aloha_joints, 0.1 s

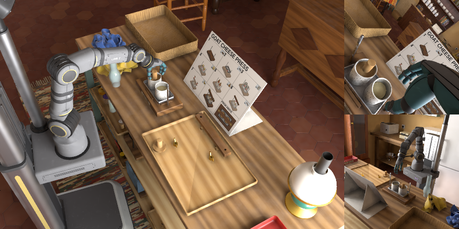R joints 32 6 53 109 -5 31 4, 477 165 993, 0 3 -100, 94 34 1, 50, tips 13 8 105, 17 70 106, 3 70 106. Torso joints 480. Camera 149 -1021 2084, 22 63 -74, 95 -32 1
[0.563, 0.097, 0.926, 1.897, -0.093, 0.537, 0.066, 0.62, 0.013, 0.008, 0.105, 0.017, 0.070, 0.106, 0.003, 0.070, 0.106, 0.480]

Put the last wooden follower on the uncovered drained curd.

[0.692, -0.087, 0.814, 2.083, 0.421, 0.518, -0.496, 0.62, 0.013, 0.008, 0.105, 0.017, 0.071, 0.106, 0.003, 0.070, 0.106, 0.480]
